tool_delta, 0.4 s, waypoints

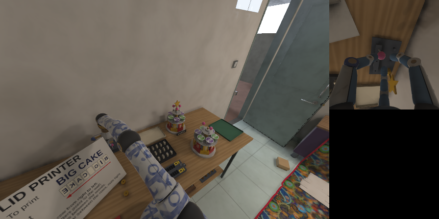R -415 673 571, -11 99 12, -19 -14 97, 33, tips 0 -25 147, 21 12 147, -21 12 147. Base. Camera 769, 0 55 84, 100 0 0

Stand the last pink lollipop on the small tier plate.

R497496516500500500499t500500500i500500500m501500500 B500500500
